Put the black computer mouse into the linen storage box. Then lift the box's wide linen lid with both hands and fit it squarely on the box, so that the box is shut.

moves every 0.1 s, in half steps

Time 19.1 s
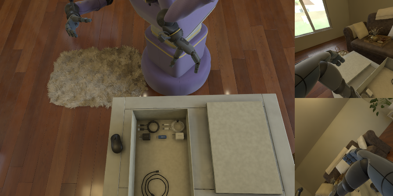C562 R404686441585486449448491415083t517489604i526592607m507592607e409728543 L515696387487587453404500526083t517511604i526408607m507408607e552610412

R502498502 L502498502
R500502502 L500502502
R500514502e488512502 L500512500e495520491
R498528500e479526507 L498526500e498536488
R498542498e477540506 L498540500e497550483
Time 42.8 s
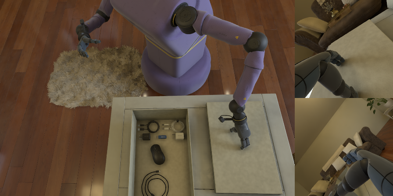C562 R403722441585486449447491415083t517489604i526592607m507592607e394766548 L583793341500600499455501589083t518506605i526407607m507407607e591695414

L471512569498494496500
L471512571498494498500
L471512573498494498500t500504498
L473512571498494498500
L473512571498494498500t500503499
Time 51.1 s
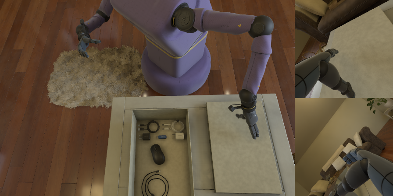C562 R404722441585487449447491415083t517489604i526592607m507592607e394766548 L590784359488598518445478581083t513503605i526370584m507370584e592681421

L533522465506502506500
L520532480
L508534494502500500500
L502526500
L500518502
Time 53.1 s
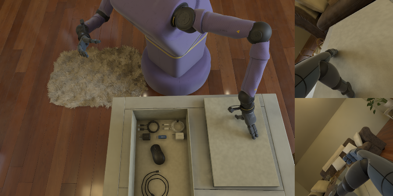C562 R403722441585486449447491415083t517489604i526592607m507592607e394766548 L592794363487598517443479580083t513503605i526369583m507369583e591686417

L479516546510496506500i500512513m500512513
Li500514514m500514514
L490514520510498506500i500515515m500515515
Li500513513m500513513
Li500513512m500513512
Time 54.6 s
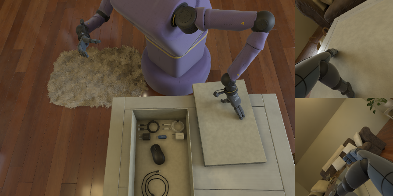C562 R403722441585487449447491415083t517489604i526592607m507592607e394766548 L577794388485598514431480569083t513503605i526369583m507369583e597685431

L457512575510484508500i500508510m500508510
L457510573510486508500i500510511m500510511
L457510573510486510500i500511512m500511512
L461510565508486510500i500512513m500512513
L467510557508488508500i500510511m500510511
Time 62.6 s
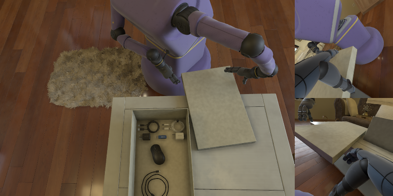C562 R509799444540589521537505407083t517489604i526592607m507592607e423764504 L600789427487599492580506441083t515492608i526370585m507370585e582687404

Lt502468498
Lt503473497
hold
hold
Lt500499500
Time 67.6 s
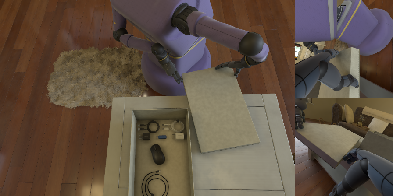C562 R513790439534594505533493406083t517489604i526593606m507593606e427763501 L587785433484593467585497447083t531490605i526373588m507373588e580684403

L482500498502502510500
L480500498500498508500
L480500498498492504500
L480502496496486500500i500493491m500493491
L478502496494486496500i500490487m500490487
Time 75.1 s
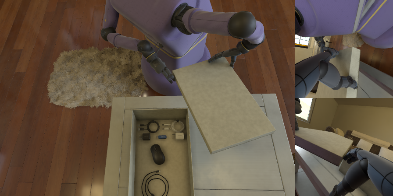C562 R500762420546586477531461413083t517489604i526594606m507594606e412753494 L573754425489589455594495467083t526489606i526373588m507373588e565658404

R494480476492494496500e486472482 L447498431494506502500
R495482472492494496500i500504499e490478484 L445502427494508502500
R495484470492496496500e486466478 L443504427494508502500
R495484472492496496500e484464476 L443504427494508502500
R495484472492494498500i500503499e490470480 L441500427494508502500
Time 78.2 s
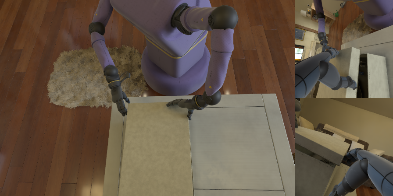C562 R446764376537580453497450413083t517489604i526591607m507591607e401734486 L515751358480589459580491441083t524489607i526373588m507373588e547648402

R544508513 L486518514496496496500e508514490
R544508511 L484520508e504516486
R544504509 L484518506e500518484
R546498505 L488514500e496516486
R550492501 L490510496e494514486
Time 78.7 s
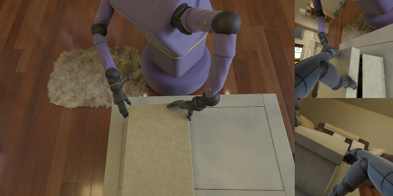C562 R446771375537580453497451413083t517489604i526592607m507592607e403737486 L516757358481589459580490441083t524489607i526373588m507373588e550651400

R552484497 L494502492e492510488
R554480497 L496498492e492506490
R552480499 L494500496496500498500e494508490
R546482505 L488502500e498512490
R544484509 L488508500496500500500e500514490
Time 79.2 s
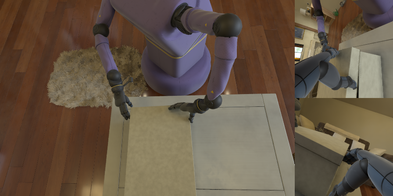C562 R448772373537580453497451413083t517489604i526592607m507592607e407736484 L518758357481590460580491441083t524489607i526373588m507373588e551654399

R544488509 L488512500496500502500
R544490509i500505499 L486516502496500504500
R542490509 L484516502496500502500
R542488509494484500500 L484512504496500500500
R542484509 L484506504496500500500
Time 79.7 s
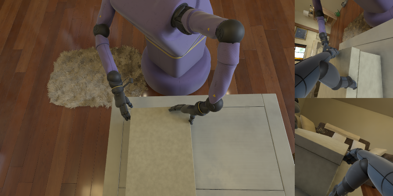C562 R448774373538580453498451413083t517489604i526592607m507592607e407736483 L518763356477589461581495441083t525489607i526373588m507373588e554658397

hold
hold
hold
R542484509 L482498502498500498500
R542486509 L482500502
R542486509 L482502502500500498500
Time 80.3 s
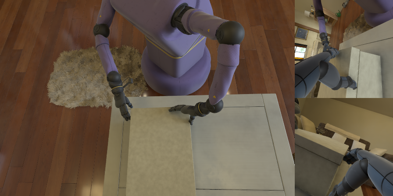C562 R448775373538580453498450413083t517489604i526592607m507592607e407735483 L518764356477590462581496441083t525489607i526373588m507373588e555660396

R542484511 L482502502500502498500
R542486511i500506498 L482504502500502498500
R542486509 L482504502500500498500
R542488509 L482504502502500498500
R542486511 L482504502502500498500
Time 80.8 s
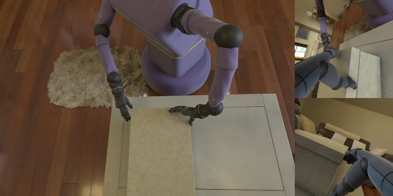C562 R448776373538580453498450413083t517489604i526592606m507592606e408735483 L518766356477591467581499441083t525489607i526373588m507373588e553662394

R544488511 L482504504500500498500
R544486511i500505499 L482502504500500498500
R544486511 L482500504500502498500
L482500504
hold
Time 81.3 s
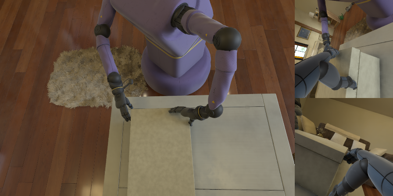C562 R448777373538580453498450414083t517489604i526593606m507593606e409736483 L518767356477592470581501441083t525489607i526374588m507374588e552663392

hold
R536486509496488502500i500503499 L492498502504504506500t496487500i500498498m500498498
R528488509 L504496500510510514500t500501500i500500501m500500501
R520490510 L512494498510512518500t500502499i500499499m500499499
R510490510i500502500 L520492498510510518500t500504499
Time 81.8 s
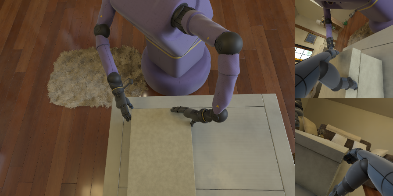C562 R449777374539579453500449414083t517489604i526594606m507593606e408735483 L520766355465591478576514437083t525491606i526373588m507373588e555668391

R496492510 L530488499510508514500t496508497i500508507m500506505
R482490512 L534482499508506510500t495522495i500519513m500519513
R470488519i500501500 L536470503506504508500t494523495i500523514m500523514
R463482527i500499500 L536456509t497514498i500523511m500522511
R459472539 L534444519500502502500t497504500i500517506m500517506e496466514
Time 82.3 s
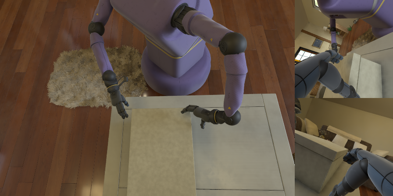C562 R442774377540579453503448414083t517489604i526593606m507593606e401732485 L529759356458589485572523435083t520514603i526398604m507398604e559670392

R457462549i500499500 L532438527t499499501i500511503m500511503
R459460553i500499500 L527440529t498498501m500506502
R467460551 L521448528i500503501m500503501
R479470540 L514464520
R488482526 L508476512i500501500m500501500
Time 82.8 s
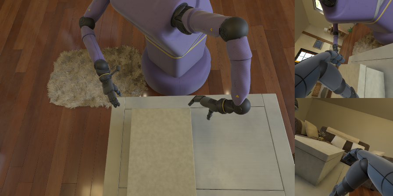C562 R433766389540579453503448415083t517489604i526592606m507592606e385733497 L534747362457589485572524435083t517512604i526407607m507407607e558658399

R496492512 L504488506i500501500m500501500
R500494506
hold
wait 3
R500496502
hold
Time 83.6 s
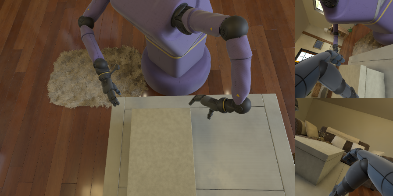C562 R432765390540579453503448414083t517489604i526592606m507592606e384733498 L535746362457589485572524435083t517512604i526408607m507408607e558657399

hold
hold
hold
hold
hold
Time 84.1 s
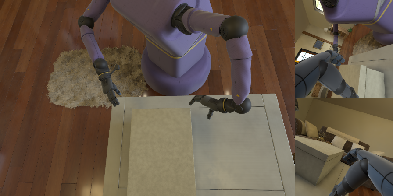C562 R432765390540579453503448414083t517489604i526592606m507592606e384733498 L535746362457589485572524435083t517512604i526408607m507408607e558657399

hold
hold
hold
hold
hold
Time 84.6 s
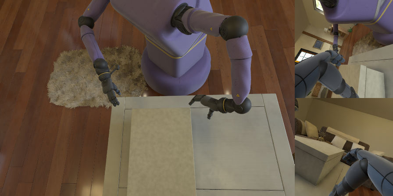C562 R432765390540579453503448414083t517489604i526592606m507592606e384733498 L535746362457589485572524435083t517512604i526408607m507408607e558657399

done
